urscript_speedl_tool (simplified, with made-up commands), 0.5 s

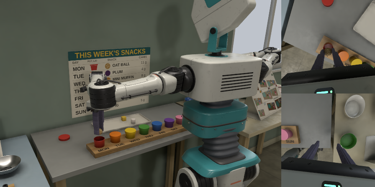R 468 506 1477, 0 100 0, 90 0 43, 75. L -189 528 1083, 0 100 0, 34 0 94, 31. Base. Camera 633, 1 30 95, 100 -2 0

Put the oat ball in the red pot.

right: speedl(in_tool([0.000, 0.000, 0.000, 0.00, 0.00, 0.00]), a=5)
right: rq_move(106)
left: speedl(in_tool([0.001, 0.002, 0.060, 0.00, -0.01, 0.00]), a=5)
left: rq_move(167)
set_base([0.000, 0.000, 0.000])
